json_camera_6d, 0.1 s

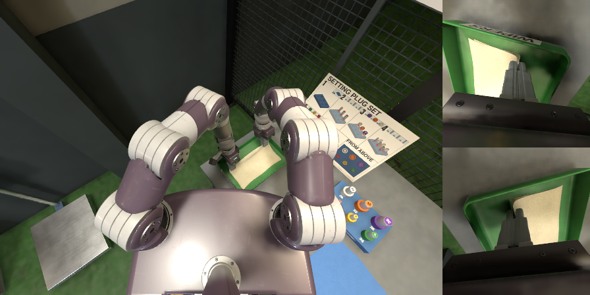R 215 -21 972, 20 65 73, 57 53 -63, 2. L 51 90 917, 19 65 73, -56 -54 63, 3. Base. Head 0 63. Camera 896, 0 -45 -89
{"right": {"position": [0.215, -0.021, 0.972], "rotation": [0.796, -0.545, 0.265, 0.571, 0.530, -0.627], "gripper": 0.002}, "left": {"position": [0.051, 0.090, 0.917], "rotation": [-0.806, 0.531, -0.261, -0.559, -0.538, 0.631], "gripper": 0.003}, "base": [0.000, 0.000, 0.000], "head": [0.000, 1.101]}

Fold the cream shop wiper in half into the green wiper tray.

{"right": {"position": [0.209, -0.024, 0.982], "rotation": [0.796, -0.545, 0.264, 0.568, 0.521, -0.636], "gripper": 0.003}, "left": {"position": [0.045, 0.087, 0.928], "rotation": [-0.806, 0.532, -0.260, -0.556, -0.530, 0.640], "gripper": 0.003}, "base": [0.000, 0.000, 0.000], "head": [-0.001, 1.101]}
